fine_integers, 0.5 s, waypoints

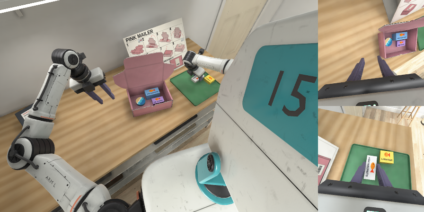R 664 -329 24, 20 -50 -84, -93 -37 0, 41. L 531 253 162, 1 -26 -97, 3 -97 26, 50. Base. Camera 65 147 744, 52 -18 -84, -28 -96 3
66425,-32895,2406,22707,-15427,6671,4070,53075,25307,16161,28832,403,24,5032,0,0,0

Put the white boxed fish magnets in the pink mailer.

66333,-32564,5601,22985,-15111,6740,70,53076,25298,16159,28833,402,23,5032,-15,-1,3
